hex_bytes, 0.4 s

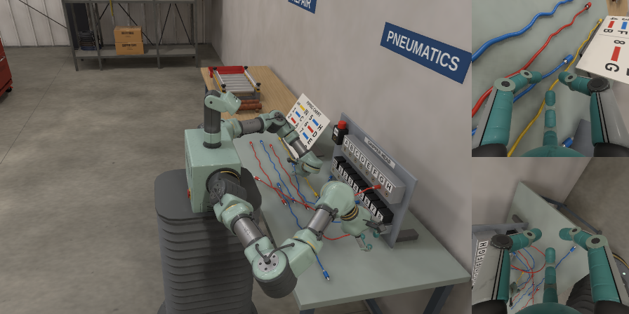R 442 784 816, 60 79 13, -77 61 -16, 32, tips 0 -24 146, 21 12 147, -20 12 147. L 371 1065 1617, -14 64 76, -11 -77 63, 30, tips 0 23 146, 20 -12 147, -20 -12 146. Base. Camera 1112, 2 52 85, 100 -4 0

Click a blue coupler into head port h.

7FC7FF7FF800800800C798008008008008008008008008008097AF932800800800C8B800800800800800800800800800800800800
